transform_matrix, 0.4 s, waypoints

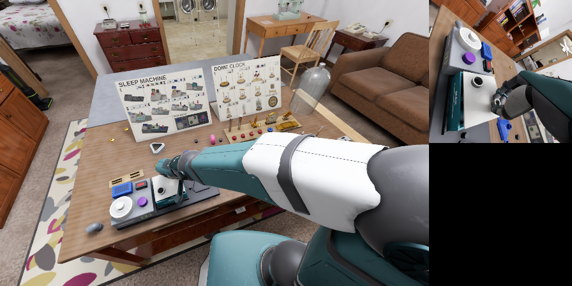R 299 373 111, 23 -1 -97, 30 95 7, 10, tips 15 34 124, 24 59 126, 6 59 125. Base. Head 7 50. Camera 17 182 653, 64 8 -76, 12 -99 0
matrix: -0.924 0.303 0.235 0.299 0.311 0.950 -0.006 0.373 -0.225 0.067 -0.972 0.111; gripper: 0.010; thumb: 0.015 0.034 0.124; index: 0.024 0.059 0.126; middle: 0.006 0.059 0.125
base: 0.000 0.000 0.000
head: 0.118 0.865

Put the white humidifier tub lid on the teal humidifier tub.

matrix: -0.928 0.288 0.236 0.298 0.294 0.956 -0.010 0.372 -0.228 0.060 -0.972 0.103; gripper: 0.000; thumb: 0.016 0.045 0.121; index: 0.022 0.051 0.123; middle: 0.006 0.055 0.123
head: 0.120 0.865
